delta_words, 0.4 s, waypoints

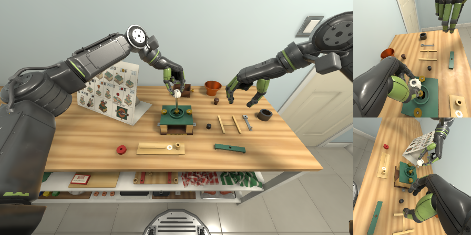R 212 254 322, -1 100 0, -90 -1 43, 40, tips 15 19 124, 24 74 125, 7 75 125, -10 41 66, -21 39 59. L 0 286 432, 17 93 -32, -86 -1 -50, 13, tips 15 -27 124, 15 -66 126, 7 -44 67, -10 -42 60, -21 -40 54. Base. Head 0 46. Camera 497, 0 72 70, 100 0 0

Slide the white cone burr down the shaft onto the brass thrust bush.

R right 0 close 1t500500500i500500500m500500500r500500500l499500500 L down 6 near 1 close 13t500495499i500504499m500500500r500500500l500500500 B500500500 E500500
